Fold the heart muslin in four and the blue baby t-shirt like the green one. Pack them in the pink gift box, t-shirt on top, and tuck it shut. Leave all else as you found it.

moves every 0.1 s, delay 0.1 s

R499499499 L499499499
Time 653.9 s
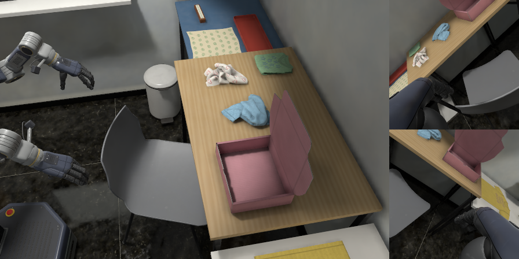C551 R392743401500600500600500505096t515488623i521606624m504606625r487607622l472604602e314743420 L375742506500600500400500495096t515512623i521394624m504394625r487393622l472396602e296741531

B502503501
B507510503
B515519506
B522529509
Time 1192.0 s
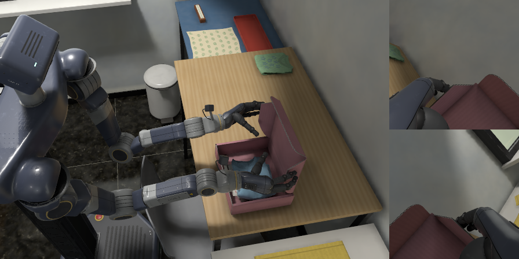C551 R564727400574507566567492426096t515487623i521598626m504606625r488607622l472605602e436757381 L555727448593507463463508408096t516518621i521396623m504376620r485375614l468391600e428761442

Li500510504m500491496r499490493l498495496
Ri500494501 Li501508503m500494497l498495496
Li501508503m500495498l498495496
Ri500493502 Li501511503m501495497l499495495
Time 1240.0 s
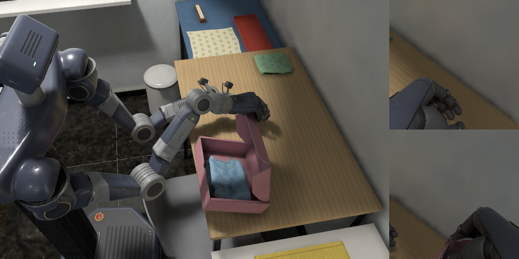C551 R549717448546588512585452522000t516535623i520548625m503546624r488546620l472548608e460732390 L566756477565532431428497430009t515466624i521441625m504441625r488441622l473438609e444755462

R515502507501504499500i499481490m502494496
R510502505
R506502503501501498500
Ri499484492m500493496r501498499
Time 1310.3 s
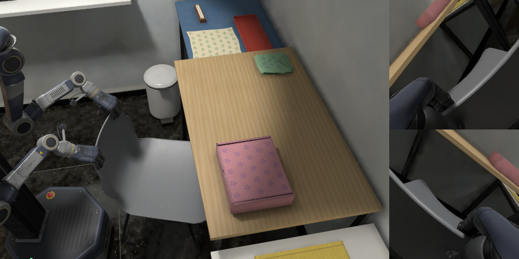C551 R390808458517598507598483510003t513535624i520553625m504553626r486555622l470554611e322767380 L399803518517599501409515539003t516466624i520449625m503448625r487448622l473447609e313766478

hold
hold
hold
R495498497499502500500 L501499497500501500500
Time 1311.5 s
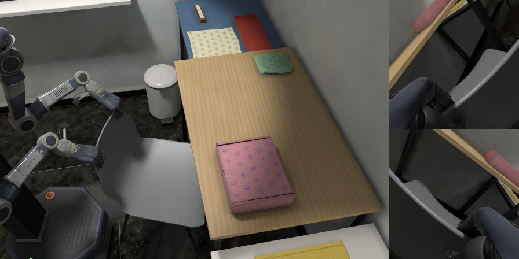C551 R391808459518598507598482504003t514535624i520552625m501553626r486554623l471554611e323768381 L403802518517599500412515545003t516467624i520450624m503449624r487449621l473448608e316767482

R502499505498502501500 L508503505498500500500
R503499508498501500500m501487493 L508504507
R504500507498501500500t503539479m499491495l503493497 L507505507498500500500
R504501504498501501500m500489494 L506505505t506458478m502508496l499500500
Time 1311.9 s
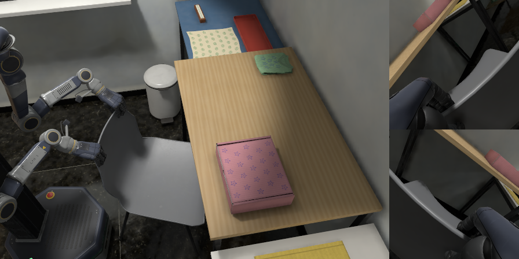C551 R392807463517598505598482505003t515534624i520552625m503552625r487553623l472552610e326768385 L404803522516599499412515545003t515468624i520451624m503450623r488449621l474448609e319767485

R503501501498501501500m503486492r501495498l502493497 L505505501499501500500
R502502497 L504504497
R501503495t502539479m502487493
Rm500491495r501495498l503495498
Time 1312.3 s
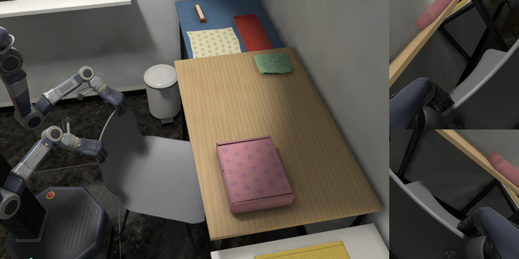C551 R393807465517598505598483506002t515534624i520551624m506552625r487553623l471551610e329768387 L405803525516599498412515545003t515468624i520451624m505450624r488449621l473448609e322768487

Rm498493497
R501503494m497495498l503494497 L504504494
R500500497499501500500m499492496l502493497 L502501497
R500496500499500500500m500489494 L501497500500500500500
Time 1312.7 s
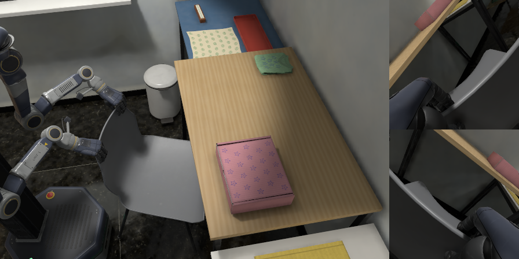C551 R392807466517598505598483506003t515534624i520552625m505553626r487553623l472552610e329768387 L404803525516599498412515545003t516468624i520451624m505450623r488449620l473448609e322768488

R504493505499500501500 L505496505499500500500
R507491510498501501500 L509495510498500500500
R509487515497501501500 L512492514497500501500
R509483517497501501500 L512490517497500501500
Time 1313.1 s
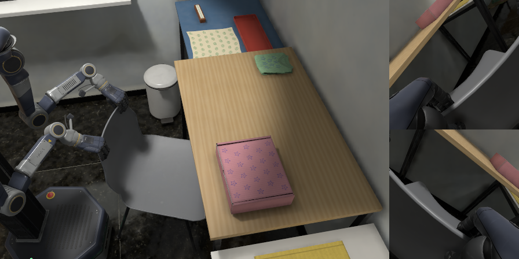C551 R395805469515599503599485507003t514534624i520551625m504552625r487553623l470552610e332768390 L407802528515599496412515545003t516467624i520450624m505449624r488449621l473448609e325768490

R510482519497501501500 L511491520498500501500i499520489m500510494r501505498l500501500
R511483519497501500500 L508494520498499501500
R510485515497501500500 L505496516498498501500
R508488509 L501497511498498501500
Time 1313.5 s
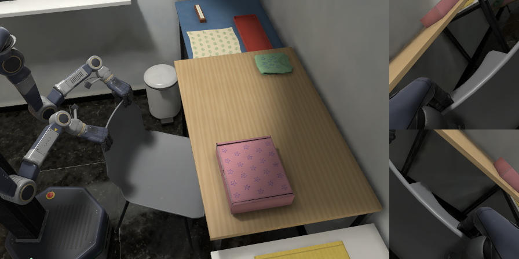C551 R398800477512599499599488508003t514534624i520551624m504551625r487551622l470550609e339766400 L411799536513599492412515545003t515466624i520449625m503448624r488447621l473446609e332767499

R505491503499500499500 L499498505
L499498501
hold
Lt505460479m502511494l501503499
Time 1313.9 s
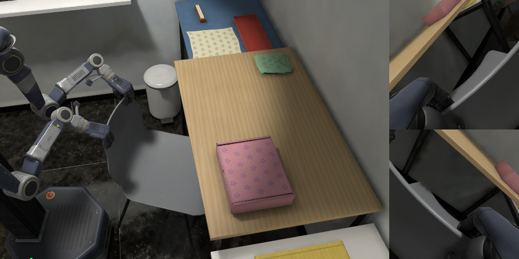C551 R399799479512599498599488509003t514533624i520551624m504551625r487551622l471550609e342765403 L412799538513599491411515544003t516466624i520449625m502448624r488447621l473446609e334767501

R503493498
R504494495 L498498498500498500500
R506494491499500499500 L498498494500497500500m504512493
R508494487499498499500 L498498490500496500500
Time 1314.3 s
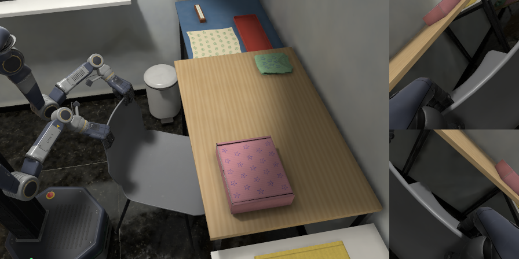C551 R399799478512599498599488509003t514533624i520551624m504551625r487551622l471550609e342765403 L412799537513599491411515543003t515467624i520449625m501448624r488448621l473447609e334767501

R510494484500497499500 L498498487500495500500
R511494482500497498500 L498499485500495500500
R512495481500497498500 L498499485500494500500
R512495482500497499500 L498499485500494500500
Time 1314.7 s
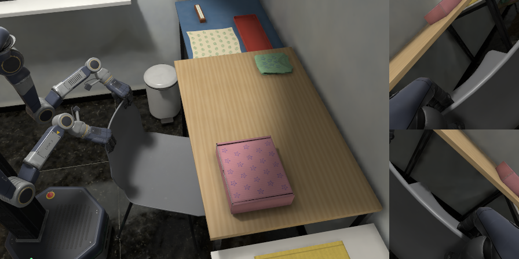C551 R402799472512599499598488515003t514533624i520551624m504551625r487551622l471550609e339766398 L411799532513599492409515538003t516467624i520449625m502449624r488448621l473447609e331768497

R511495484500497499500 L499500486500495500500
R510496486499497499500 L499499489500496499500
R508497489499498499500 L498500491500496499500
R502500489500499498500 L495502491
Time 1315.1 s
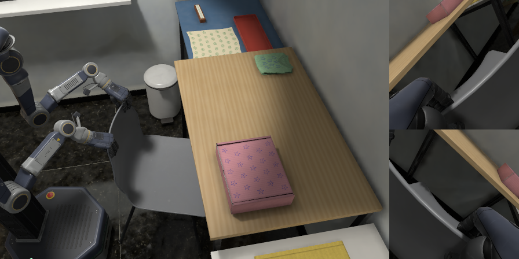C551 R406798466512599499597488521003t514533624i520551624m504551625r487551622l471549609e336767394 L411799526514599493407516533003t516467624i520449625m502449624r488448621l473447609e326768492

R495505488501500498500 L492504490501499499500t504460479m503513492l500502499
R491508487502501498500 L488506488502499498500
R489511486502501498500 L486507487502499498500
R488511487501500497500 L485508488501499498500m498510495
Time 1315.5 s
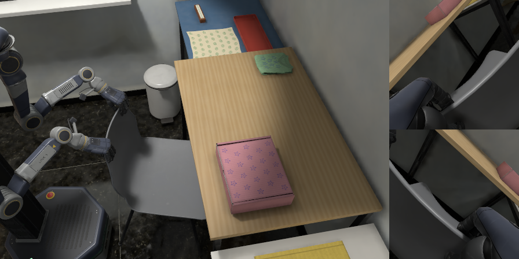C551 R402801461513599502597487521003t514533624i520550624m504550625r487551622l471549609e331768389 L408800521516599495407516533003t516467624i520450624m508449624r488448621l473447609e321768487

R487511490501500497500 L485508491501499498500
R489510495501500497500 L486508495501499498500
R491508498 L488507499501499498500m500511493l501503499
R496505500499500498500 L492506502
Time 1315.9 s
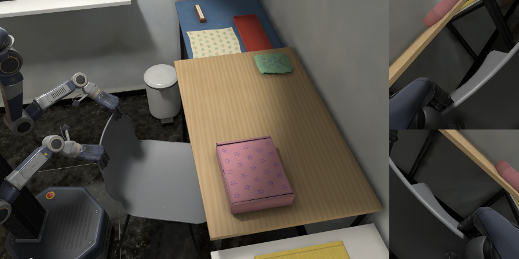C551 R395806457516599504596484522003t514532624i520550624m504550625r487550622l471548608e323768382 L401803517518598497408518534003t515467624i520450625m504448624r488447621l472446609e314766480

R500504501 L495504502499499499500
R503503501
Rt507543478r501495498l502501501 L500503502m502512493r500506497
L502502502500499500500
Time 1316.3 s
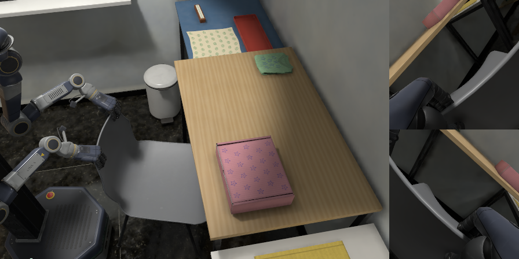C551 R393806457517599503596483522003t514532624i520550624m504549624r487549621l471548608e322767381 L399804517520598496408520534003t515467624i520450624m503449624r488448621l473446609e312765478

L502503503
R507503500 L503503502m504513492r501506497
R505503497500501500500 L503501498500499501500
R504502492501501501500 L503499492501500501500
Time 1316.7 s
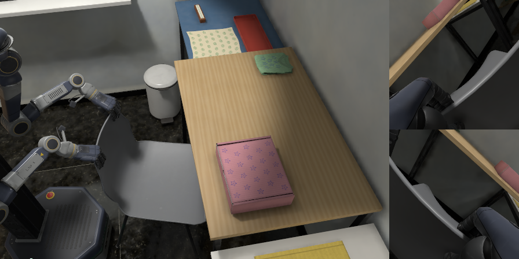C551 R392806457517599503596483522003t514532624i520550624m504549624r487549621l473549609e322767381 L399804517519598497408519534003t515467624i520450624m502449624r487448621l472447609e312765478

R505499488501502501500 L503496488502500502500
R506497484502503501500 L502492484502499502500
R504496478502503502500t505542478i499482490m501491495r501494497 L501489477502500502500e491496492
R501497475502503502500 L501487474502500502500
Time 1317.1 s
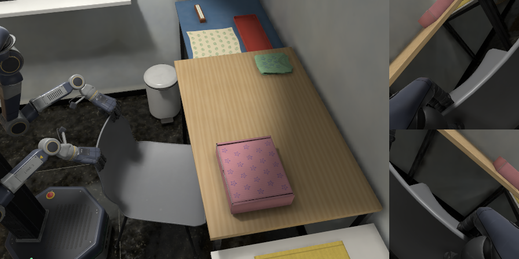C551 R393805453514599506597485519003t515532624i520550624m504550625r487550622l473550610e319767378 L399802513516599500407515535003t515467624i520450624m502449624r487448621l472447609e310765477

R499499477502504502500 L502488476502500501500
R499501483502504501500 L503490481502501501500
R501502493501505501500 L507494491501502501500r501504498l500500501
R503502501500505501500 L511496499500503501500
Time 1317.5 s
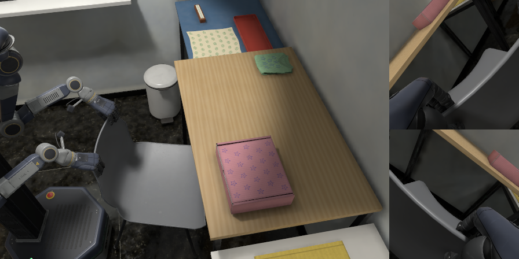C551 R393803446513599509598486515003t515532624i521550624m505550625r487551622l473551610e313766375 L399798506512599503407510536003t515468624i520451624m502450623r487450620l473449608e307764475

R504503507500505501500 L514498505500504500500
R505504510500506501500 L516499507500504499500l500502499
R505504511500506501500m500490494r502491496l501497498 L517500507500504499500
R506504510500506501500 L517500506499504500500
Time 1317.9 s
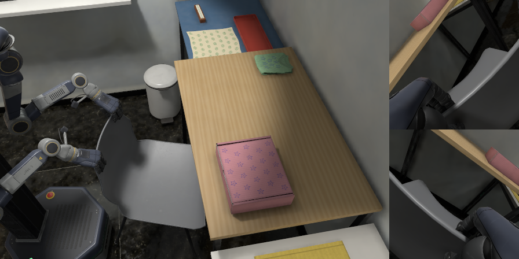C551 R395803451512599508599487509003t515532624i521550624m505550625r487551622l473551610e318767378 L404797510512599503409510540003t515468624i520451624m503451623r488450620l473449609e313766481

R506504509500506501500 L517500506499505500500
R506505508499505500500 L516501505500505499500
R505505506499505500500 L513501502500504499500
R504505502 L510502499
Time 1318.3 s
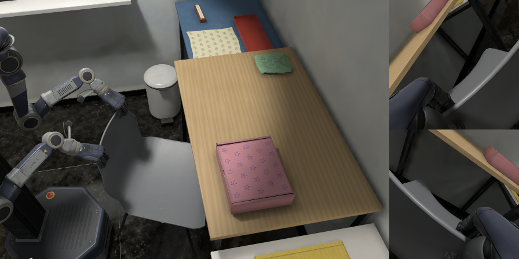C551 R396803457513599508599487504003t515532624i521550624m508550624r486551622l473551609e324768383 L409797516512599503412509546003t515469624i520452624m503451623r488450620l473450609e320768487

Ri498483491m497489494r503490495l501497499 L508502496t504457478m502510494r500502499
L505503493499501500500t506456477i499517491m502506497
L504503492
Rm503492495r502491495
